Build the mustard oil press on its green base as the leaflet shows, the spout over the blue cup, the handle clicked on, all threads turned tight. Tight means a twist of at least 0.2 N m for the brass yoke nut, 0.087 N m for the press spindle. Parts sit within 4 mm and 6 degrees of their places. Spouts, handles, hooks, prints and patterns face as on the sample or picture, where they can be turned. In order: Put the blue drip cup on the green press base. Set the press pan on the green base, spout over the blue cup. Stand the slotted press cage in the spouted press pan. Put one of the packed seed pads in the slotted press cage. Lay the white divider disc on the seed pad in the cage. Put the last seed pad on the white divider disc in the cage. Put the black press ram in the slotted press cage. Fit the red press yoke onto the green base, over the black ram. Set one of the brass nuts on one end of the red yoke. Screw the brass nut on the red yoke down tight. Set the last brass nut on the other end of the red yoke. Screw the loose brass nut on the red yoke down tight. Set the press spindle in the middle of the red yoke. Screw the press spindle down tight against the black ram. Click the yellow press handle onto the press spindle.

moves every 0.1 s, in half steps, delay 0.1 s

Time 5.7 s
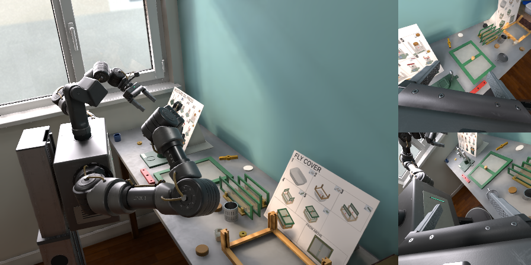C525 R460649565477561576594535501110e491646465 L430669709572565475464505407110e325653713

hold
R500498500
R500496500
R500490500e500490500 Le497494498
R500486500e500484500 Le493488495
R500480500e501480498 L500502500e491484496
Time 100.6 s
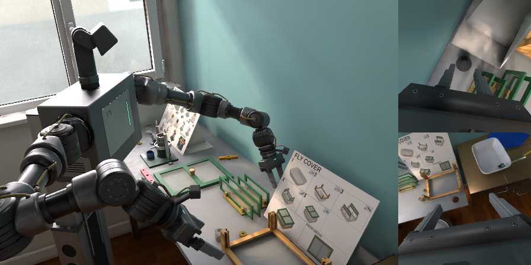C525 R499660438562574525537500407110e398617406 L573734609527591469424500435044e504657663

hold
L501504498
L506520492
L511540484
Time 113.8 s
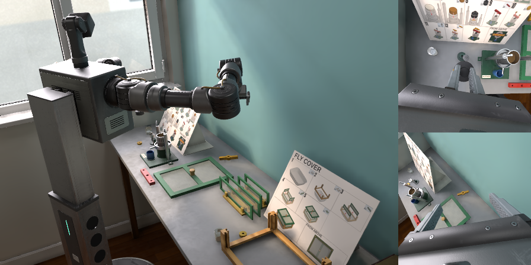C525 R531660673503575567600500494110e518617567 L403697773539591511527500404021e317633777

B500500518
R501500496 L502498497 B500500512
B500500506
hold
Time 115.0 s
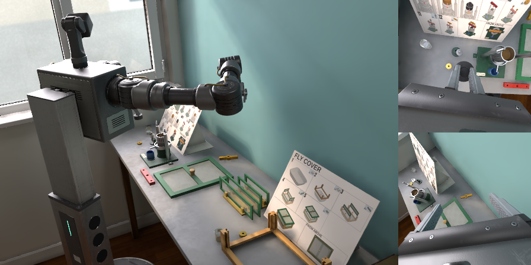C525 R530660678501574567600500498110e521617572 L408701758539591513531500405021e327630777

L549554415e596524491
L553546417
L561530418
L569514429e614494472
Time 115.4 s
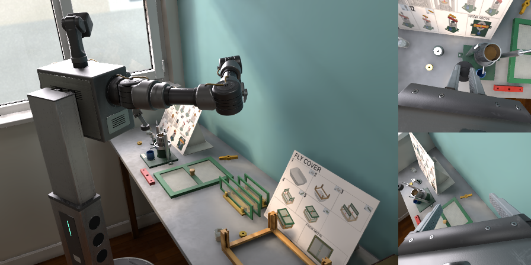C525 R529660679501575567600500498110e521617572 L418710741539591512530500405021e348635774

L570506444e601478473
L559500461500502500500
L544500472
L527498485
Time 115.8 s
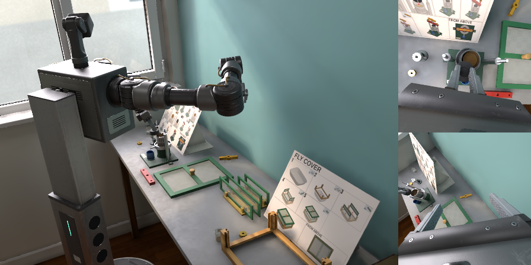C525 R530660678501574567600501498110e521617572 L431711732539591512529500404021e365633769

L517498490
L509498494
L506498495
hold
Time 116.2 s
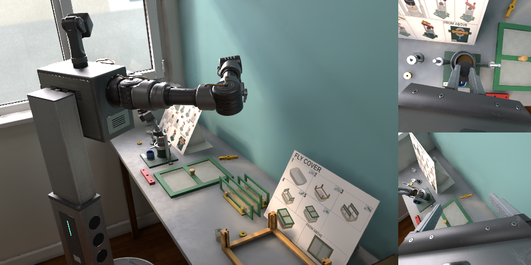C525 R530660679501574567600500498110e521617572 L434712730539591512529500404021e368633767

hold
hold
hold
hold
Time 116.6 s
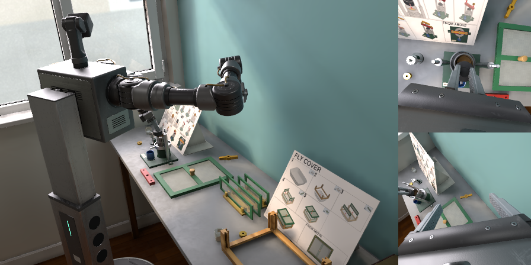C525 R530660679501574567600500498110e521617572 L434712730539591512529500404021e368633767

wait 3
L499498502
hold
L497498501
hold
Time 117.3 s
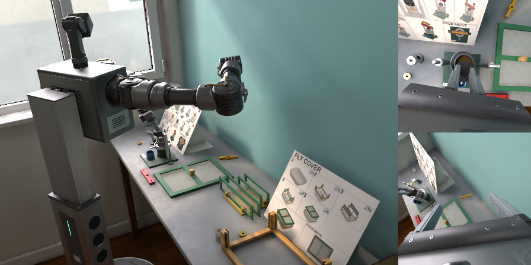C525 R530660679501575567600500498110e521617572 L434712730539591512529500404021e368633767

hold
hold
L512502504
L524504507
L524502507
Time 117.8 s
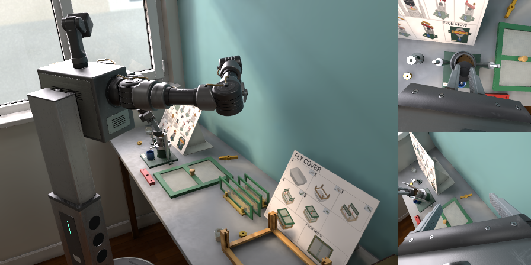C525 R530660679501574567600500498110e521617572 L435712731539591512529500404021e369634767

L515500506
L506500502
hold
hold
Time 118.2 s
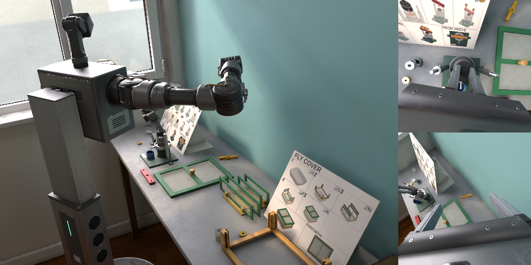C525 R530660679501574567600501498110e521617572 L438713732539591512529500404021e369634766

hold
hold
L500500500
L500504500
L498508499
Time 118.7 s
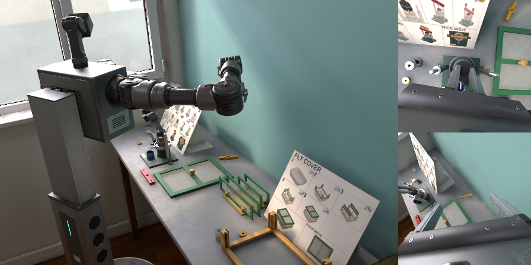C525 R530660679501574567600500498110e521617572 L438713732539591512529500404021e369635766

L498510499
L500510500
L500510500
L500510500
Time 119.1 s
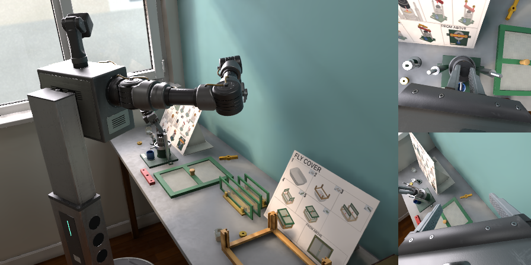C525 R530660679501574567600500498110e521617572 L438715732539591512529500404021e369637766

L498510499
L497510501
L497510501
L499508502
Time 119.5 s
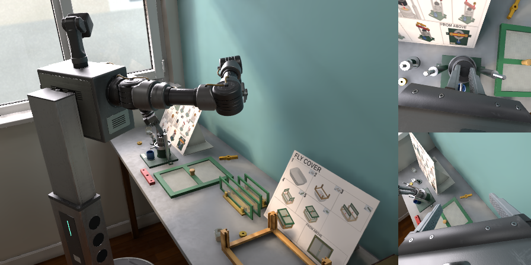C525 R530660679501574567600500498110e521617572 L438718732539591512529500404021e369639766

hold
hold
hold
L500502500500500500513
hold
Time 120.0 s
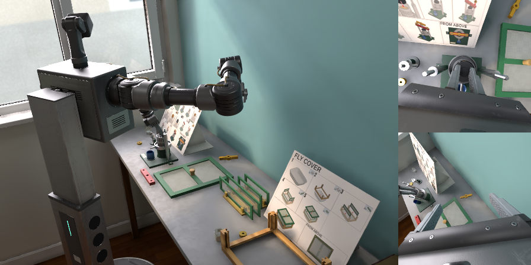C525 R530660678501574567600500498110e521617572 L438718732539591512529500404021e368639766

hold
hold
hold
hold
R491510506500498500460 L494488498
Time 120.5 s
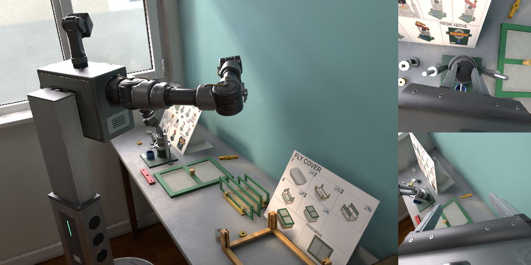C525 R530660678501574567600500498110e521617572 L438718732539591512529500404034e369639766

R474526516500496500460 L482464497
R451546529498494499460 L463452508501496498500
R434562539498492499460 L442462531503492492500
R425572545498490499471 L426486554504488488500
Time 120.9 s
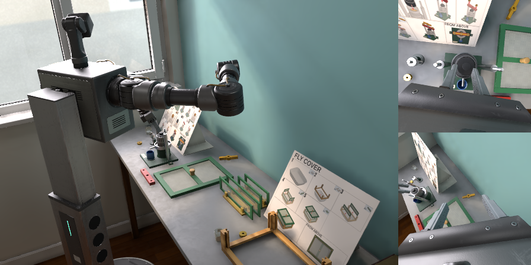C525 R522668683499575566600500502064e522620577 L432711734541590514531500405034e363634769

R421574547498490499500 L415506570505486486500
R419574543497490501500 L415516580506484485500e361524528
R419574539497488501500 L421520586509484484500e351528518
R420576532498488499500 L432522591509484484500
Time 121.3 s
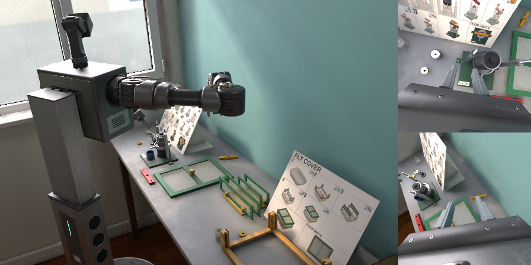C525 R506684693494576564600500510050e525626588 L415713749548585522541500409034e337638775

R417574525498490499500 L443520597507484486500
R413572520500490500500 L450516607507484486500
R412570514499490502500e497542554 L453516611509484484500
R409572508497488501500 L458518600507484486500
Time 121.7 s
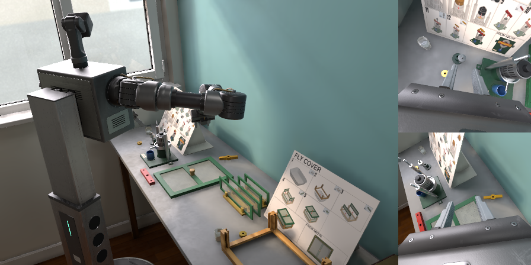C525 R489698697489577563599500517050e525636598 L405717770553579532551500414034e310644773

R408570502498488499500 L465516578506488487500
R407570494498490499500 L479510548506494492500
R407568487498490499500 L491504520
R409568481497490501500 L499500504501498498500
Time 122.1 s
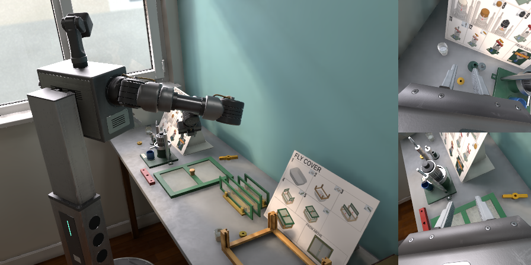C525 R470712697485578561597499524050e523647607 L399720781555574538556500417034e300646770

R408568475499490502500
R408566471500490500500
R405564466498488499500
R404558463498488499500
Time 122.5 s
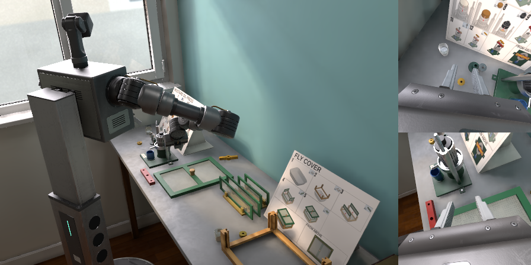C525 R451726691481579559595500531050e516662610 L399720781555574538557500418034e300646770

R404552463498490499500e457572502
R407544465498490499500e455570498
R412534466497490501500e453566494
R424524469499492502500e455558488
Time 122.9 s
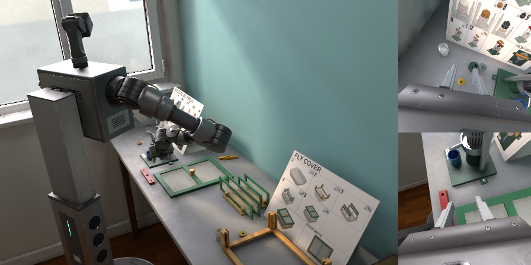C525 R433735684477580556592500538050e507677610 L399720781555574538557500418034e300646770

R436518473500494500500
R452514479
R464510485500496500500
R477506491
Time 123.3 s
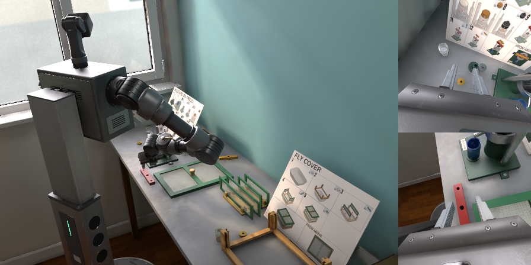C525 R422738679475580555591500541050e500685607 L399720781555574538557500418034e300646770

R486504495
hold
hold
hold
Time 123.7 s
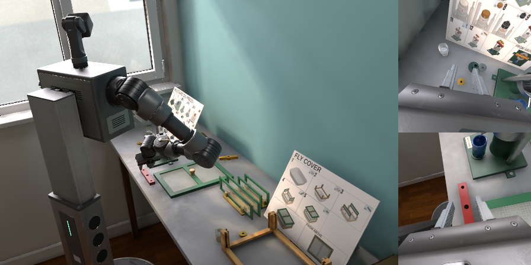C525 R420739679475580555591500542050e498687606 L399720781555574538557500418034e300646770

hold
R491518513
R483538525
R481554528500498500500
R486554524
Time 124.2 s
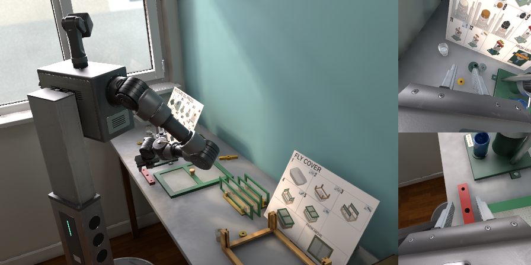C525 R418745683475580555591500542050e494691608 L399720781555574538557500418034e300646770

R493542514
R497522505
R500508500
hold
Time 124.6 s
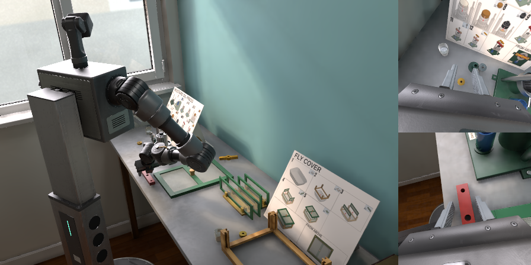C525 R416751685474580555590500543050e492693608 L399720781555574538557500418034e300646770

hold
R500500500500500500467
hold
hold
hold
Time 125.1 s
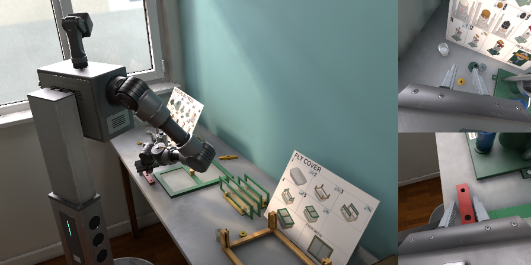C525 R416751685474580555590500543028e492693608 L399720781555574538557500418034e300646770

hold
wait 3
R500480500
R502458504
R504434522e528472554
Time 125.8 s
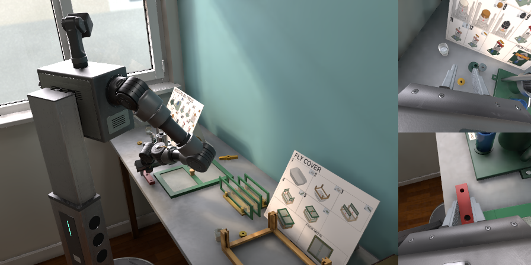C525 R417748685474580555591500543028e493692609 L399720781555574538557500418034e300646770

R508422542e535456593
R512420564e536438630
R516422579
R517424587
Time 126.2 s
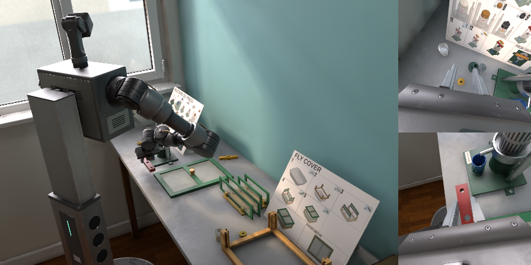C525 R419733696474579555591500542028e499681631 L400720781555574538557500418034e300646770

R519424589
R519424589
R519424589
R519424589
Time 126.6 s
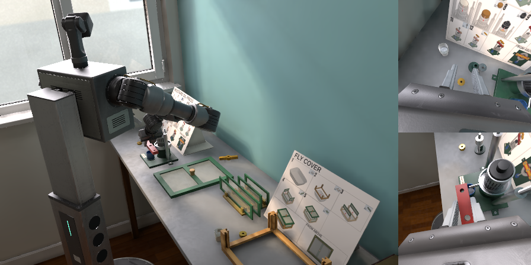C525 R423718714474580555590500543028e501664654 L399720781555574538557500418034e300646770

R518426586
R516432575
R513440565
R510454548
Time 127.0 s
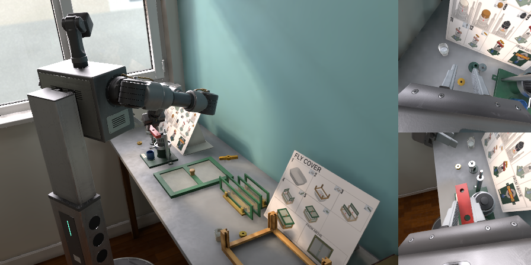C525 R426705729474580555590500543028e500651665 L399720781555574538557500418034e300646770

R508464537
R506474526
R505482518
R502488508
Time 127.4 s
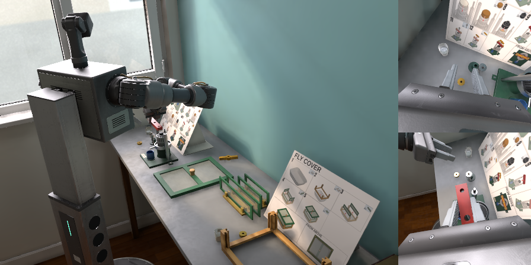C525 R427700736474580555590500543028e499647668 L399720781555574538557500418034e300646770

hold
hold
R501498498498500499500
hold
hold
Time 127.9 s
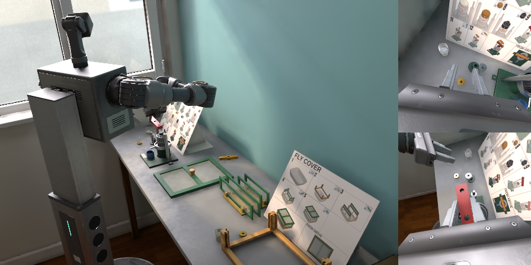C525 R427700736474580554590500543028e499646668 L399720781555574538557500418034e300646770

hold
R518500505
R534502514
R537502513
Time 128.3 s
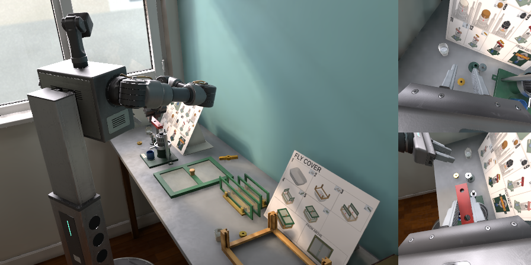C525 R429700737475580554591500543028e500646667 L399720781555574538557500418034e300646770

R523502509
hold
hold
hold
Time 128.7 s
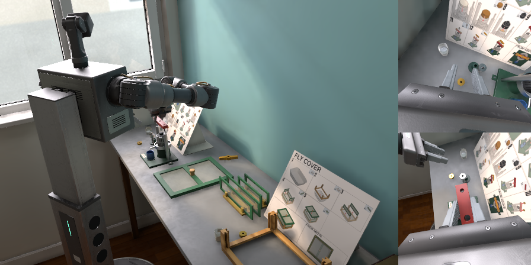C525 R434701739474580554590500543028e501647665 L400720781555574538557500418034e300646770

R501496498
hold
R501498498
R499502497
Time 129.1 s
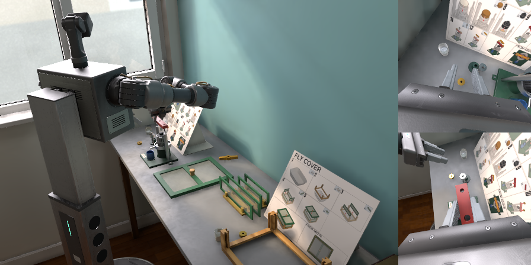C525 R434701739474580554590500543028e502647665 L400720781555574538557500418034e300646770

R499506497
R499508497
R500508500
R501510498
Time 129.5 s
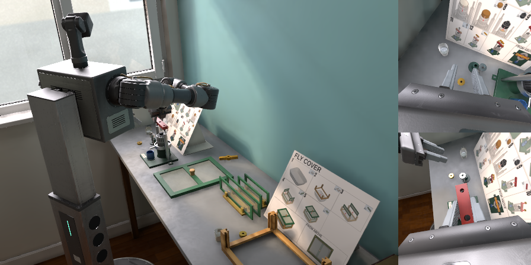C525 R433703739475580554590500543028e501648665 L399720781555574538557500418034e300646770

R499510497
R499510497
R498508499
R500508500
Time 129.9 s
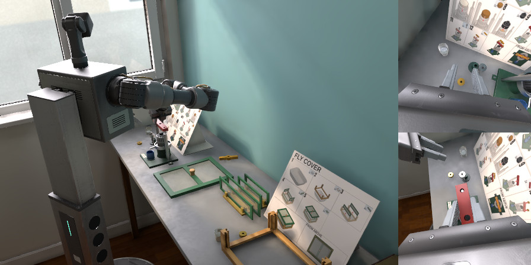C525 R433705739474580554590500543028e501650664 L399720781555574538557500418034e300646770

R501508498
R501508498
R499508497
R499508497
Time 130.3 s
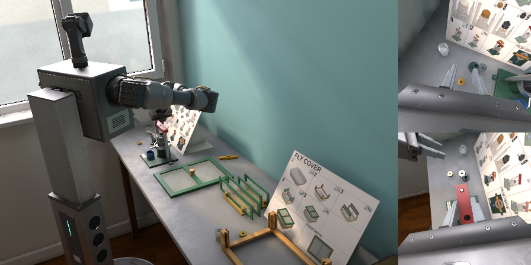C525 R434708739475580554590500543028e501652664 L399720781555574538557500418034e300646770

R499510497
R501508498
hold
R501500498
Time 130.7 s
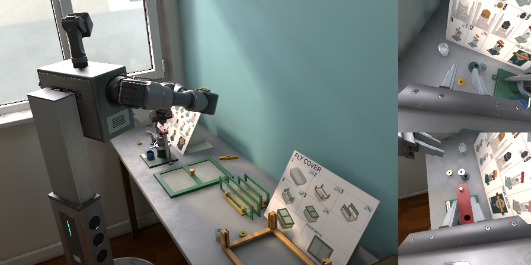C525 R433710739474580555590500543028e501653663 L399720781555574538557500418034e300646770

hold
hold
R498502499500500500512
hold
hold
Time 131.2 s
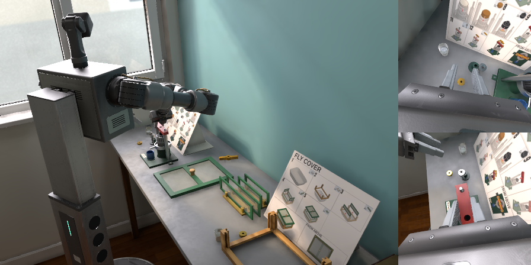C525 R433710739474580555590500543038e501653663 L399720781555574538557500418034e300646770

hold
R505488493 L493514493500504500518
R511466481 L481542485502510497500
R527452468500502500500 L473562479503516495500
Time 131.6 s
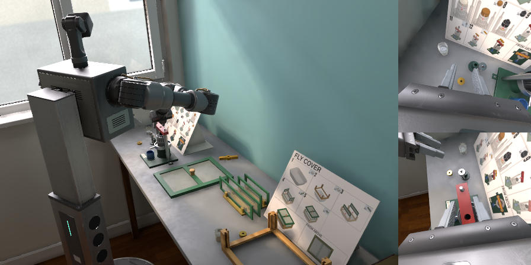C525 R434707737474580555590500543040e502652662 L398723780557574537554500416051e298648769

R547454460 L472562478503516495500e470528479
R574470454502504501500 L476552481502514497500
R595486451503504502500 L483544483502510497500
R606504449503504502500 L487536486502508497500
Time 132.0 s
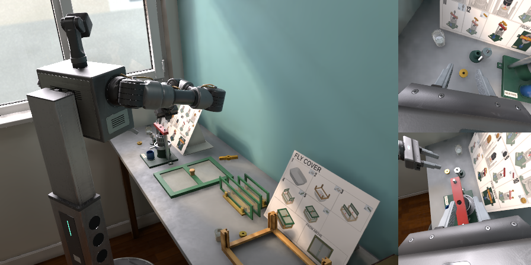C525 R447701729475579556592500540040e512647650 L393734776562571532546500411052e294653765

R606516449503504502500e550500386 L491526489501506498500
R601528446504504501500e540504382 L492516494501504498500
R593540443504504501500 L495508497
R585546437504504501500 L497504498500502500500
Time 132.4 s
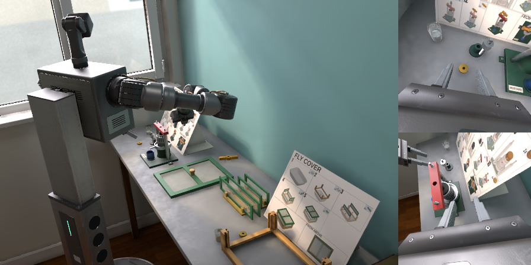C525 R468706718476577559593500538040e520648626 L392738775564570531543500410052e293655763

R577548427503506502500 L500502500
R571546418505506503500
R566544412
R556536419504504501500
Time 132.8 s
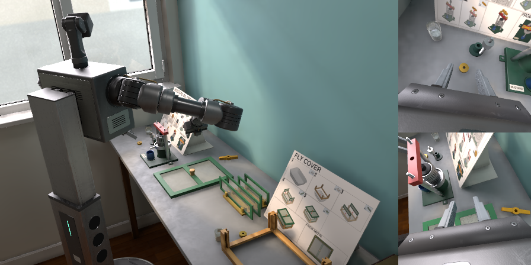C525 R482715702477575562594500535040e522650603 L392739775564571530542500409052e293655764

R544528436
R527518461
R513508482
R502502497
